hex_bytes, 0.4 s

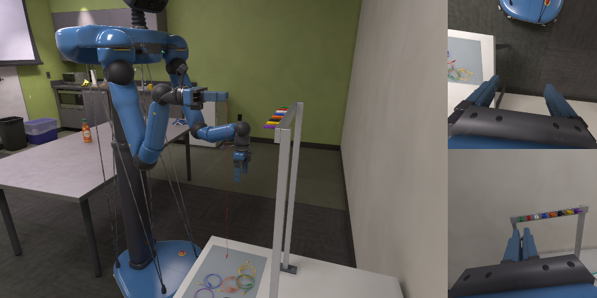R -1 136 883, 95 -2 -31, -31 -2 -95, 9. L 81 548 1174, 0 100 0, 39 0 92, 94. Base. Camera 1530, 0 34 94, 100 0 0

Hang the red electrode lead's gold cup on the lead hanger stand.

7F48C5ADA7D97EE825EF7800800800800800800000800800800
